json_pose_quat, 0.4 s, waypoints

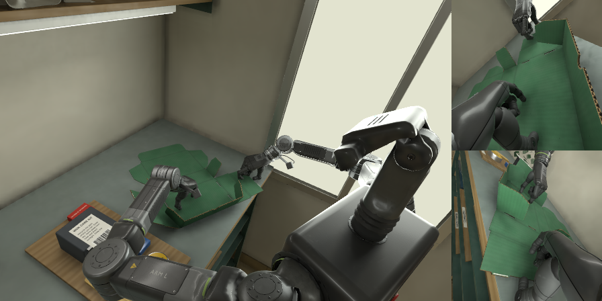R 509 -241 852, 10 16 -98, 34 92 19, 29, tips 15 17 107, 16 77 107, 6 44 74, -10 40 66, -22 39 60. L 522 52 864, 2 -1 -100, -41 91 -1, 40, tips 13 -10 120, 15 -88 122, 6 -44 75, -10 -40 66, -21 -39 60. Base. Camera -60 448 1621, 59 -56 -58, -60 -79 14
{"right": {"position": [0.509, -0.241, 0.852], "rotation": [0.037, 0.175, 0.980, 0.090], "gripper": 0.029, "thumb": [0.015, 0.017, 0.107], "index": [0.016, 0.077, 0.107], "middle": [0.006, 0.044, 0.074], "ring": [-0.010, 0.040, 0.066], "little": [-0.022, 0.039, 0.060]}, "left": {"position": [0.522, 0.052, 0.864], "rotation": [0.007, -0.211, 0.978, -0.006], "gripper": 0.040, "thumb": [0.013, -0.010, 0.120], "index": [0.015, -0.088, 0.122], "middle": [0.006, -0.044, 0.075], "ring": [-0.010, -0.040, 0.066], "little": [-0.021, -0.039, 0.060]}, "base": [0.000, 0.000, 0.000]}

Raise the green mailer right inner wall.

{"right": {"position": [0.509, -0.229, 0.846], "rotation": [0.033, 0.174, 0.980, 0.094], "gripper": 0.028, "thumb": [0.017, 0.017, 0.106], "middle": [0.007, 0.044, 0.074], "ring": [-0.010, 0.040, 0.067], "little": [-0.021, 0.038, 0.060]}, "left": {"position": [0.518, 0.054, 0.849], "rotation": [0.000, -0.207, 0.978, -0.001], "gripper": 0.045, "thumb": [0.013, -0.007, 0.121], "index": [0.016, -0.091, 0.122], "ring": [-0.010, -0.041, 0.066]}}
